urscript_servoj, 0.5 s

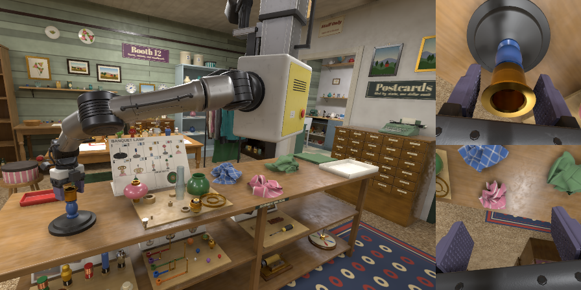R joints 164 76 -135 115 116 -109 37, 351 -434 587, 0 0 -100, 0 -100 0, 94. L joints 72 55 -101 62 93 -62 -160, 557 517 133, 0 0 -100, 22 -98 0, 62. Torso joints 500. Base. Camera -319 811 524, 56 -80 -23, -81 -58 6
servoj([2.8692, 1.3275, -2.3541, 2.0057, 2.0187, -1.9082, 0.6387]) # right
rq_move(0) # right
servoj([1.2515, 0.9583, -1.7615, 1.0824, 1.6184, -1.0860, -2.7895]) # left
rq_move(87) # left
set_torso([0.500])
set_base([0.000, 0.000, 0.0000])

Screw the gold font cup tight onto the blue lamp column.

servoj([2.8689, 1.3289, -2.3546, 2.0071, 2.0175, -1.9080, 0.6390]) # right
servoj([1.2655, 0.9609, -1.7840, 1.0906, 1.6291, -1.0804, -2.0744]) # left
set_base([0.000, 0.000, 0.0004])
